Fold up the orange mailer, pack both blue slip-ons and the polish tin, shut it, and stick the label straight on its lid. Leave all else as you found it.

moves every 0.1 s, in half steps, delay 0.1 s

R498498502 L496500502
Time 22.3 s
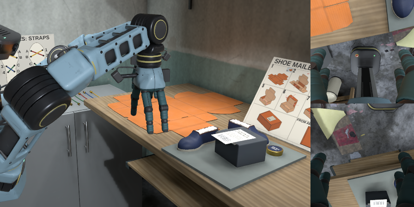C518 R501577453500600500464500593112t519434631i519566631m481566631r481434631e450549402 L496583537500600500536500407112t519566631i519434631m481434631r481566631e426560543

hold
R496500502
Re502496498 Le496488508
hold
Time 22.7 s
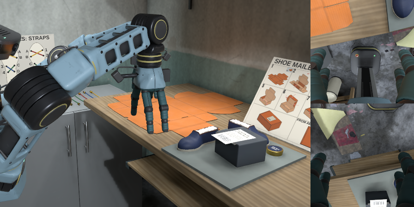C518 R501577453500600500464500593112t519434631i519566631m481566631r481434631e451549402 L496583537500600500536500407112t519566631i519434631m481434631r481566631e426560542

Re502490496 Le489472517
Re502488494 Le489470517
R498500500e504484492 Le489466519
Re504482492 Le489464519
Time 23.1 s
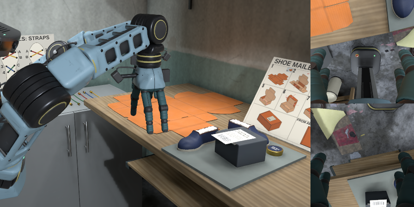C518 R501578453500600500464500593112t519434631i519566631m481566631r481434631e451548402 L496583537500600500536500407112t519566631i519434631m481434631r481566631e425556544

Re505480490 Le491464520
Re505476490 L496500502e491460520
Re505474490 Le491458518
Re505472488 Le493456518
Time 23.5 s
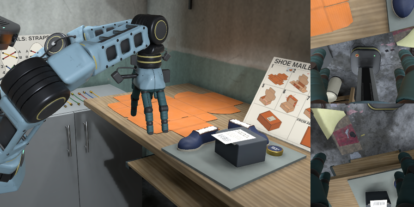C518 R501578453500600500464500593112t519434631i519566631m481566631r481434631e451545400 L495583537500600500536501407112t519566631i519434631m481434631r481566631e423550548

Re505470488 Le493456518
Re507468488 L498500500e495454518
Re507466488 Le497452518
Re507464488 Le497450518
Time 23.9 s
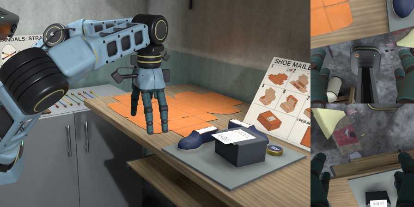C518 R501578453500600500464500593112t519434631i519566631m481566631r481434631e451540398 L495583537499600500536500407112t519566631i519434631m481434631r481566631e421543550

Re509462488 Le497450516
Re509460488 Le499450516
Re509460488 Le501450514
Re509458490 Le501450514
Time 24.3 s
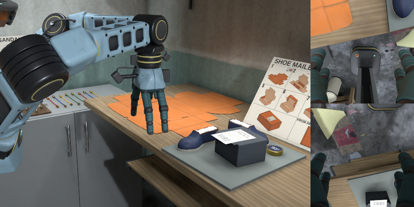C518 R501578453500600500464500593112t519434631i519566631m481566631r481434631e452534395 L495583537500600500536500407112t519566631i519434631m481434631r481566631e421535553

Re509458490 Le503450514
Re511458491 Le505450512
Re510456493 Le505452510
Re510458493 Le507454510
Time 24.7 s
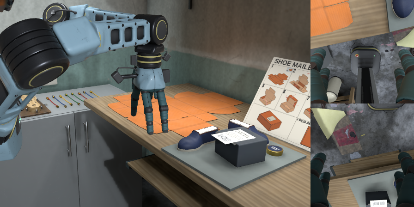C518 R501578453500600500464500593112t519434631i519566631m481566631r481434631e454528393 L495583537499600500536500407112t519566631i519434631m481434631r481566631e421526555

Re510458495 Le508454508
Re510458497 Le510456509
Re510458497 Le510458507
Re510458499 Le510460507
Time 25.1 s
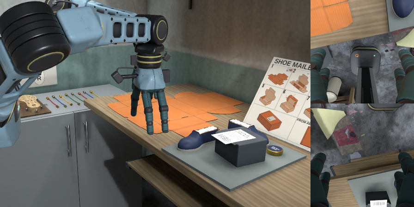C518 R501578453500600500464500593112t519434631i519566631m481566631r481434631e455521392 L495583537499600500536500407112t519566631i519434631m481434631r481566631e422519557

Re512458499 Le510460505
Re512458499 Le512460505
Re512456501 Le512460505
Re514456501 Le514462505
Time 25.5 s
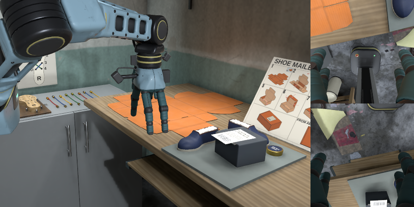C518 R501578453499600500464500593112t519434631i519566631m481566631r481434631e456514391 L495583537499600500536500407112t519566631i519434631m481434631r481566631e423512557

Re514456503 Le514462503
Re514458503 Le514464503
Re514460503 Le514464501
Re516462503 Le514466501
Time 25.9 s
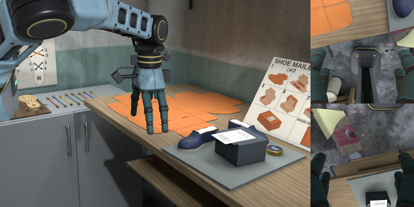C518 R501578453500600500464500593112t519434631i519566631m481566631r481434631e458507392 L495583537499600500536500407112t519566631i519434631m481434631r481566631e425505558

Re516464503 Le514466501
Re518464503 Le514468501
Re518464503 Le516468501
Re518462505 Le516468499
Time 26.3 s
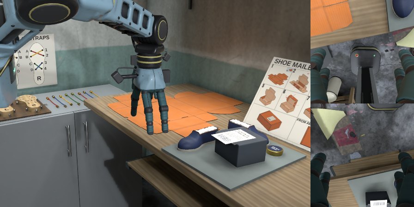C518 R501578453500600500464500593112t519434631i519566631m481566631r481434631e461501392 L495583537499600500536500407112t519566631i519434631m481434631r481566631e427500558

Re516466505 L496498502e514472499
Re514470505 Le512476499
R496496502e514476505 Le512480499
Re512478505 Le510484499
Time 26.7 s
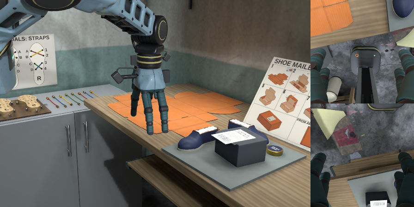C518 R501578453499600500464500593112t519434631i519566631m481566631r481434631e463496392 L495583537499600500536500407112t519566631i519434631m481434631r481566631e429495558

Re510480505 Le510486499
Re510482505 Le508490498
Re508484504 Le508490498
hold
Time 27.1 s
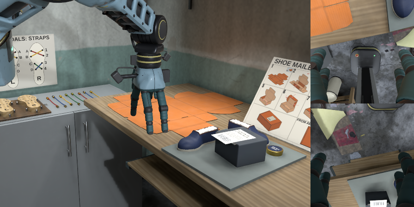C518 R501578453500600500464500593112t519434631i519566631m481566631r481434631e465493393 L495583537499600500536500407112t519566631i519434631m481434631r481566631e431492558

Re506490504 Le506494498
hold
hold
hold
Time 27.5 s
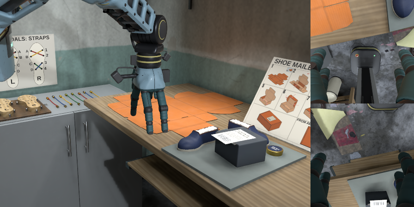C518 R501578453500600500464500593112t519434631i519566631m481566631r481434631e466491393 L495583537499600500536500407112t519566631i519434631m481434631r481566631e431490558

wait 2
L498498494496498498500
L501504476486496495500
L507510446471488490500
L517512413451480487500
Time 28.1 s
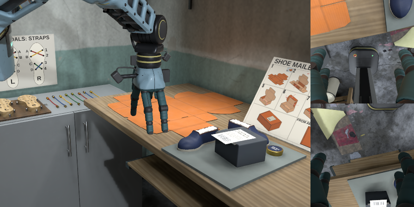C518 R501578453500600500464500593112t519434631i519566631m481566631r481434631e466491393 L496583535501600496537496407112t519566631i519434631m481434631r481566631e431490558

L529506383431466482500
L544486362413452477500
L562458359395434476500
L581426374381410481500
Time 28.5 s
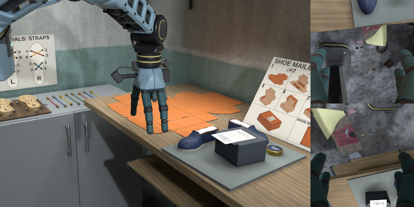C518 R501578453500600500464500593112t519434631i519566631m481566631r481434631e466491393 L500584518511594468548467419112t519566631i519434631m481434631r481566631e432496563

L588414401368376504500
L576430428357346548500
L557470455349330591500
L533518482343322625500
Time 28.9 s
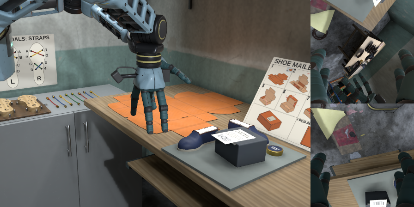C518 R501578453500600500464500593112t519434631i519566631m481566631r481434631e466491393 L515572497548555432580440508112t519566631i519434631m481434631r481566631e430508573

L513560513340316643500
L505574560344306641500
L499566614363304626500
L479554653389306612500
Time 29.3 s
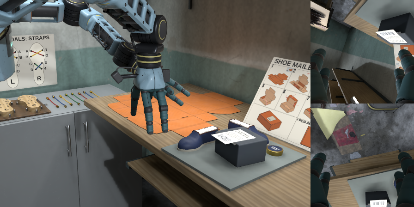C518 R501578453500600500464500593112t519434631i519566631m481566631r481434631e466491393 L520578500574549453528541587112t519566631i519434631m481434631r481566631e430519575

L442548665412314605500e468550534
L397546652428328604500e466544534
L366538637444350601500e456554538
L355526626461384590500e444568541
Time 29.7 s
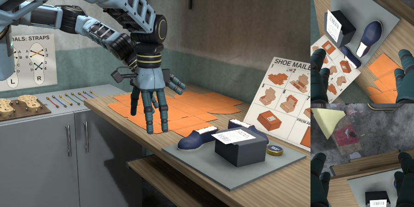C518 R501578453500600500464500593112t519434631i519566631m481566631r481434631e466490393 L512586526562579495426560531112t519566631i519434631m481434631r481566631e425528581

L359516624474416577500e434576540
L369510625482440563500e426574538
L379504619487454553500e426566532
L388502610491462548500e432552526
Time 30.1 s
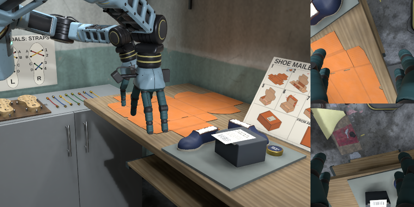C518 R501578453500600500464500593112t519434631i519566631m481566631r481434631e466490393 L490589545526597501405525483112t519566631i519434631m481434631r481566631e414538588

L400500594494470540500e443540521
L418498575496478532500e455528515
R498498498 L437496556499484524500e467518510
L458498536501490516500e482510505
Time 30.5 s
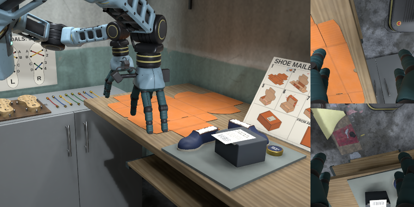C518 R501578454500600500464500593112t519434631i519566631m481566631r481434631e466490393 L474589560506600499406505467112t519566631i519434631m481434631r481566631e404546592

L477498519e494506500
hold
hold
hold
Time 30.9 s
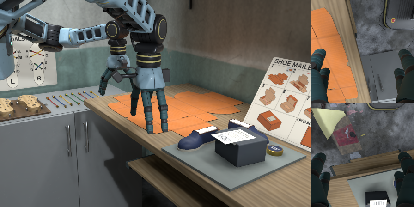C518 R501577453500600500464500593112t519434631i519566631m481566631r481434631e466490393 L470589563500600500407500464112t519566631i519434631m481434631r481566631e401547593

hold
hold
hold
L496498500
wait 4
R493500510504498500500
R484506529514494505500
R471510556525490509500
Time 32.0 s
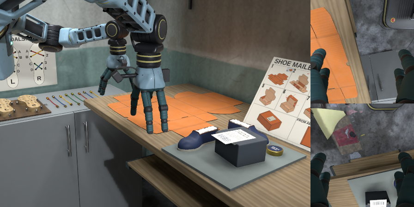C518 R501577454500600500464500593112t519434631i519566631m481566631r481434631e466490393 L470589563500600500407500464112t519566631i519434631m481434631r481566631e401547593

R457514586541488514500e512522503
R443510617557486515500e514528503
R434500642573486518500e516538501
R431482662587490517500e516550495
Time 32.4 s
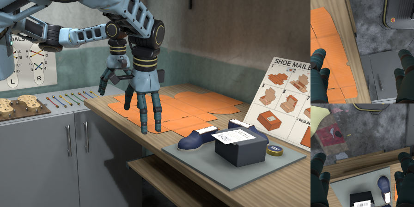C518 R495579466493598518459481589112t519434631i519566631m481566631r481434631e467493394 L470589563500600500407500464112t519566631i519434631m481434631r481566631e401547593

R436460673599498516500e516560493
R452436674605512512500e515568491
R479416659608530506500e511576487
R518406633604550502500e507584484
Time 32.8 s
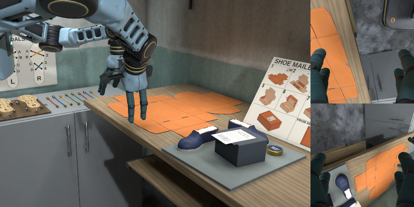C518 R485575493484578561460438568112t519434631i519566631m481566631r481434631e470500394 L470589563500600500407500464112t519566631i519434631m481434631r481566631e401547593

R559410594592572497500e499588480 Le502496500
R598434542574592496500e495592478
R625474485546610497500e486594473
R632516441518618503500e487590483
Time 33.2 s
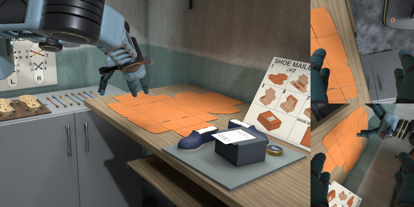C518 R492560513509537593476410538112t519434631i519566631m481566631r481434631e471512392 L470589563500600500407500464112t519566631i519434631m481434631r481566631e401547593

R616540439495618514500e505578514
R584550467482608527500e531566562
R541560516476592543500e554552613
R504572568475568557500e563526654
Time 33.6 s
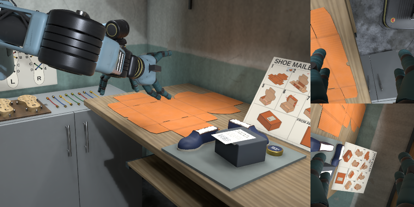C518 R513563505560533573505408539112t519434631i519566631m481566631r481434631e471524392 L470589563500600500407500464112t519566631i519434631m481434631r481566631e401547593

R486588565476558573500e553504651
R481596509475564587500e530510606
R483586441469566588500e505534548
R482564399463556582500e490558507
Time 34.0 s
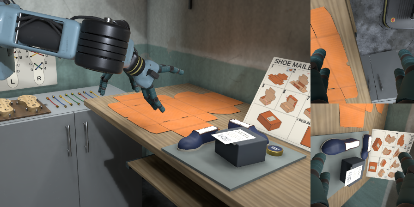C518 R514577513564564542550423540112t519434631i519566631m481566631r481434631e480527414 L470589563500600500407500464112t519566631i519434631m481434631r481566631e401547593

R480542387464538572500e481570489
R476530388466522566500e475570481
R474522396470512560500e473564478
R471518404477506557500e473556480
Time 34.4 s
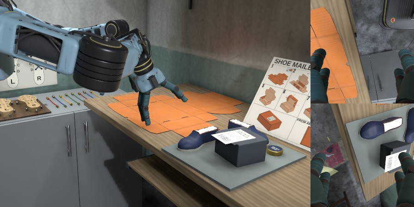C518 R511586496538591514585459534112t519434631i519566631m481566631r481434631e477537413 L470589563500600500407500464112t519566631i519434631m481434631r481566631e401547594

R469514416481502549500e477546485
R472510428487498543500e479538485
R475506442490498533500e483530489
R482502457493498524500e488520493
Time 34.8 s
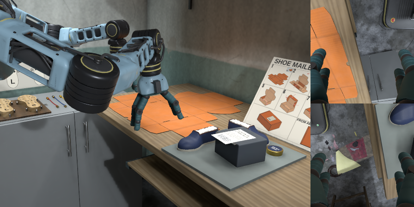C518 R506589482511599503593489535112t519434631i519566631m481566631r481434631e473545409 L470589563500600500407500464112t519566631i519434631m481434631r481566631e401547593

R490502473495498514500 L498498500
hold
hold
hold
